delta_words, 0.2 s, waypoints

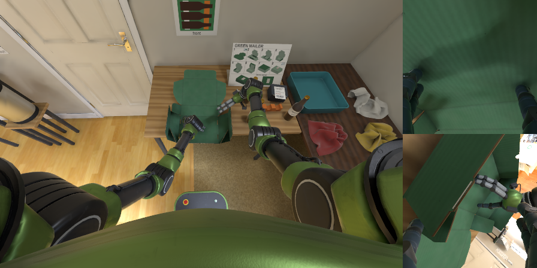R 152 779 578, -73 66 -21, -41 -66 -64, 126, tips 0 -75 145, 12 74 146, -12 74 147. L -37 894 521, 23 90 36, -88 4 48, 126, tips 0 75 146, 12 -73 147, -12 -74 147. Base. Camera 913, 1 89 45, 100 -2 0

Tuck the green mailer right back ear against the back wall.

R down 1 away 1 tipaway 0t500500500i500500500m500499500 L left 1 down 12 near 2 tipaway 0 close 9t500496502i500510503m500500500 B500500500
